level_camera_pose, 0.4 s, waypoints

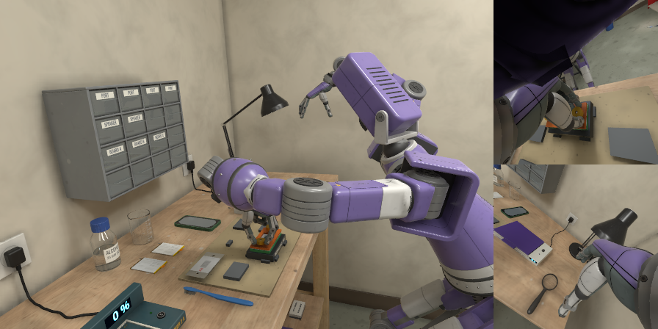R 280 184 1387, 0 100 0, -96 0 29, 96, tips 15 -12 123, 21 106 124, 4 106 125, -13 107 122. L 4 431 799, 0 100 0, -100 0 -9, 18, tips 15 -30 124, 24 -63 125, 7 -64 124, -10 -43 56. Base. Camera 497, -2 26 96, 100 8 0
R570546597500600500404500529096t500500500i500500500m500500500r500500500 L501608450500600500400500491018t500500500i500500500m500500500r500500500 B500500500

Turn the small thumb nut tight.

L501608450500600500433500574017t500501500i500499500m500499500
